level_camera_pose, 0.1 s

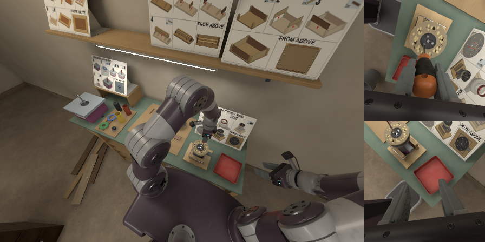R 383 601 171, -29 82 49, 87 1 50, 50. L 141 645 367, 0 100 0, 23 0 97, 33. Base. Camera 977, 0 80 61, 100 0 0
R596650293471582549587501550050 L535661342500600500523500597033 B500500500

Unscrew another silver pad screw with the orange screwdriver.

L535661342501600501567499574000
